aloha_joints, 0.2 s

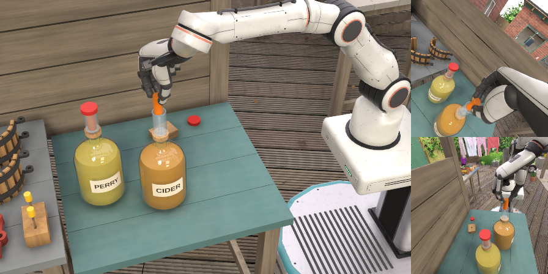R joints -14 32 51 -76 111 45, 740 19 387, 1 -5 -100, 34 -94 5, 17, tips 22 47 177, 34 86 178, 9 85 178, -15 59 84, -31 58 76. Torso joints 410. Camera 908 1170 1266, -19 -72 -66, -97 25 0
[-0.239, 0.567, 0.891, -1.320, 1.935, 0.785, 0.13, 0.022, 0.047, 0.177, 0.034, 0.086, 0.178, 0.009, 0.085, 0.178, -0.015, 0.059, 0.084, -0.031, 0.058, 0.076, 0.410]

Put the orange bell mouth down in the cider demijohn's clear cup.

[-0.239, 0.554, 0.947, -1.292, 1.889, 0.834, 0.02, 0.022, 0.052, 0.175, 0.034, 0.083, 0.177, 0.009, 0.083, 0.176, -0.015, 0.059, 0.085, -0.030, 0.057, 0.076, 0.410]
